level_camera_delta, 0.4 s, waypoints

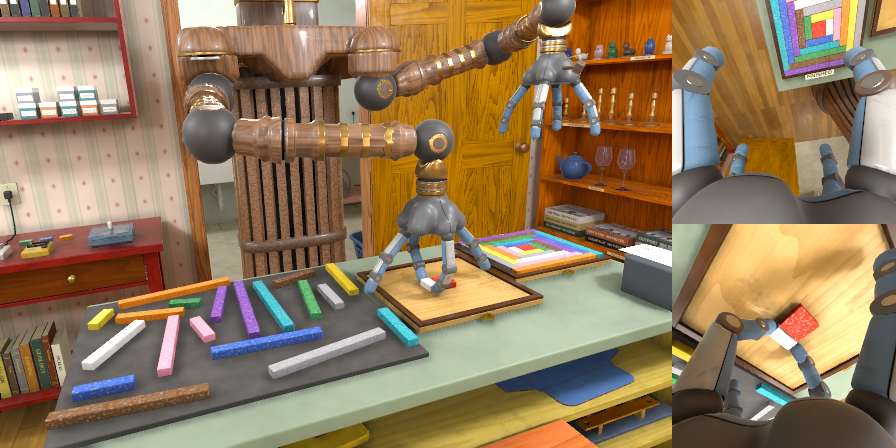R 176 386 907, 0 100 0, 36 0 -93, 38, tips 0 -30 179, 135 0 166, 0 28 178, -135 0 166. L 533 121 1233, 0 100 0, -59 0 -81, 195, tips 0 110 179, 110 0 179, 0 -110 179, -110 0 179. Camera 418, -1 27 96, 100 4 0

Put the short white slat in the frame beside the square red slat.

R500500500500500500505t500497500i500500500m500503500r500500500 L500500500500500500500
